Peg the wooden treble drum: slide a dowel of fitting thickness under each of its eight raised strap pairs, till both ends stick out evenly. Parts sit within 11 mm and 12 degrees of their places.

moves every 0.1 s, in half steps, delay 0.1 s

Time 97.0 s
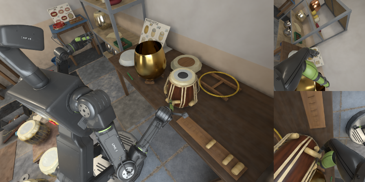C548 R524674372529518594502598481005t515534624i515564625m507545563r490543556l478542551e455659282 L400584463596488527525483405096t515512623i521394624m504394625r487393622l472396602e322652418

R527500500500510500500
R531500498500512500500
R531500498500510500500
R530500497
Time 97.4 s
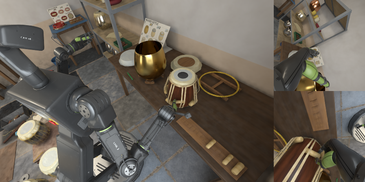C548 R530674371535517592501598481005t514534624i515564625m507545563r490543556l478542551e457661284 L400584464596488527525483405096t515512623i521394624m504394625r487393622l472396602e322652418

R525500496
R518500496500502500500
hold
hold
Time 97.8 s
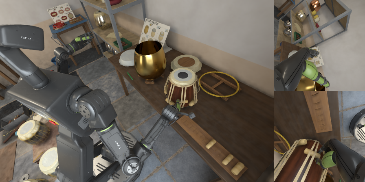C548 R534674371537517591500598481005t514534624i515564625m507545563r490543556l478542551e459660286 L400584464596488527525483405096t515512623i521394624m504394625r487393622l472396602e322652418

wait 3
Rt502510497i502490498
Rt501500500i500500501
Rt500498500i500502500
Rt500496500i500504499
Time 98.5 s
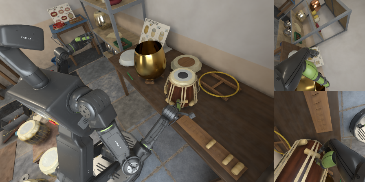C548 R534674371537517591500598481007t514532624i515565626m507545563r490543556l478542551e459660286 L400584464596488527525483405096t515512623i521394624m504394625r487393622l472396602e322652418

Rt500489500i500509499m500500502r500499502l500499501
Rt501489500m500499506r500496503l501497503
Rt501493500i500503500r500498506l501497505
Rm499500506r500499504
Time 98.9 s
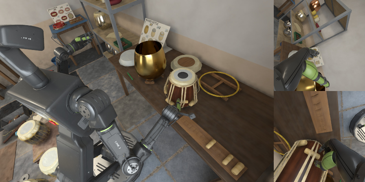C548 R534675371537518591500598481021t514522624i515573625m507544567r490540558l478540553e459660285 L400584463596488527525483405096t515512623i521394624m504394625r487393622l472396602e322652418

R495498496m499500506r500500503l500500505e499496492
R490498493r500500502
R482498487498496496500r500500502
R474496478497492490500r500500502l501500502
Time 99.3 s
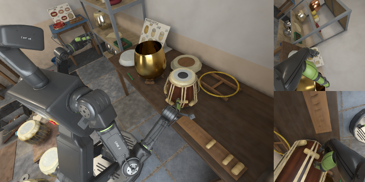C548 R533675370537518591501598481022t515521624i515572625m506544573r490540563l478539558e458660283 L400584463596488527525483405096t515512623i521394624m504394625r487393622l472396602e322652418

R475496474495484484500m500500501r500500502
R488494473492478477500r500500502
R506494475490472473500r500500502
R521494478488466469500
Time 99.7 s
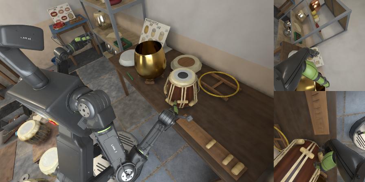C548 R529674365527518595517596477021t515521624i515572625m506543574r490540565l479539560e455655276 L399584463596488527525483405096t515512623i521394624m504394625r487393622l472396602e322652418

R532492481486462465500
R539490484486460462500
R541490488488460463500
R543490490488460463500
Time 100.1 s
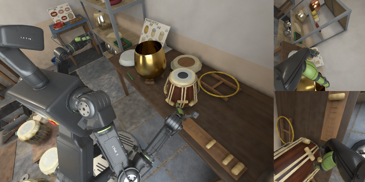C548 R535673361505523597548585477021t515521624i515572625m506543574r490540566l479539560e464648270 L400584463596488527525483405096t515512623i521394624m504394625r487393622l472396602e322652418

R543490492488462463500
R545488496488462463500
R546490499486460462500
R544490501486460462500
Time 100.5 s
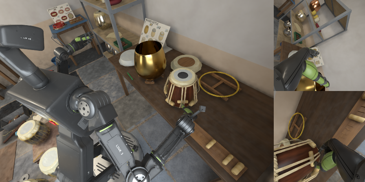C548 R544671360485534593573567488021t515521624i515572625m506543574r490540566l479539560e474642270 L400584463596488527525483405096t515512623i521394624m504394625r487393622l472396602e322652418

R544490505486460462500
R542492507488460463500
R540494510488462463500
R540498513486462462500
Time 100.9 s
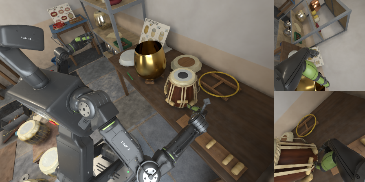C548 R554670360470548582590544507021t515521624i515572625m506543574r490540566l479539560e484638275 L400584463596488527525483405096t515512623i521394624m504394625r487393622l472396602e322652418

R540498517484462461500
R536500519486462462500
R532502521488466463500
R526504519488470466500
